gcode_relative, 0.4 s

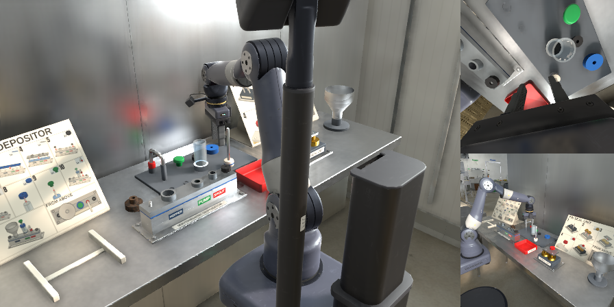R 511 -145 1045, 0 -1 -100, 94 -35 0, 48. Base. Camera -495 692 1647, 67 -59 -45, -67 -74 -2

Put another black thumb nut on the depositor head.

G91 G1 X85.1 Y-13.0 Z-12.1 A0.5 B0.4 C39.3 S47.7
